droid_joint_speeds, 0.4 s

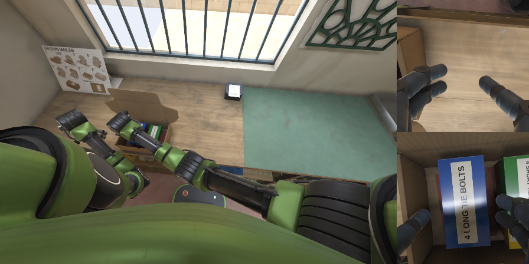R joints -66 44 57 1 -58 150, 410 426 109, 32 -1 -95, -2 -100 0, 81, tips 0 -49 145, 12 48 147, -12 48 147. L joints 53 8 119 -16 -89 -145, 353 601 122, 17 -1 -99, 1 100 -1, 39, tips 0 29 146, 12 -27 147, -12 -27 147. Torso joints 594. Base. Camera 96 12 781, 46 6 -88, 12 -99 0

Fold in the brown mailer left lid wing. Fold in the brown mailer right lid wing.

[0.00, 0.00, 0.01, 0.00, -0.01, 0.00, 0.36, 0.000, 0.000, 0.000, 0.000, 0.000, 0.000, 0.000, 0.000, 0.000, 0.00, 0.00, 0.00, 0.00, -0.01, 0.00, 0.69, 0.000, 0.000, 0.000, 0.000, 0.000, 0.000, 0.000, 0.000, 0.000, 0.002, 0.000, 0.000, 0.000]
